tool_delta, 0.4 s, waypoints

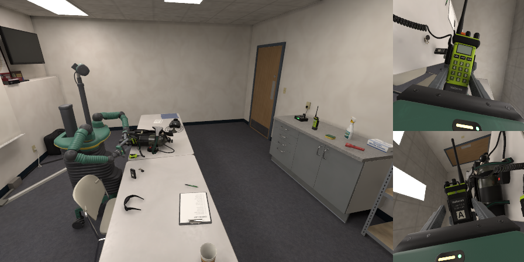R -702 807 1731, 37 -23 90, 14 97 19, 75. L -738 806 1768, 31 15 -94, -14 -97 -20, 58. Base. Camera 1045, 0 36 93, 100 0 0

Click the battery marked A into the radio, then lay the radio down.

R511500454488500504507 L500502500499500501490 B500500500
